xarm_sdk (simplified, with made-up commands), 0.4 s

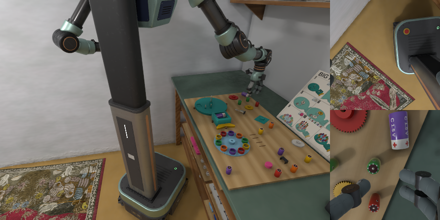R 448 -513 74, 0 0 -100, 88 -47 0, 36, tips 0 -27 145, 12 26 146, -12 26 146. L 160 281 110, 0 0 -100, -17 -99 0, 126, tips 0 75 145, 12 -74 147, -12 -74 147. Base. Camera -675 -574 608, 71 45 -54, 52 -86 -4
right.set_servo_cartesian([448.0, -512.7, 73.6, -179.9, -0.2, 61.8])
right.set_gripper_position(241)
right.move_thumb(0.0, -27.1, 145.0)
right.move_index(11.5, 25.8, 146.4)
right.move_middle(-11.5, 25.9, 146.4)
left.set_servo_cartesian([159.5, 281.5, 110.3, -180.0, -0.1, -9.6])
left.set_gripper_position(850)
left.move_thumb(0.0, 75.1, 145.4)
left.move_index(11.5, -74.1, 146.5)
left.move_middle(-11.5, -74.1, 146.5)
base.move(0.0, 0.0, 0.0)

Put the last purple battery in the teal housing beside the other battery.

right.set_servo_cartesian([447.8, -513.2, 73.4, -179.9, -0.2, 61.8])
right.set_gripper_position(242)
right.move_thumb(0.0, -27.2, 144.9)
right.move_middle(-11.5, 26.0, 146.3)
left.set_servo_cartesian([159.8, 281.2, 110.4, -179.9, -0.1, -9.6])
base.move(0.1, -1.6, 4.7)
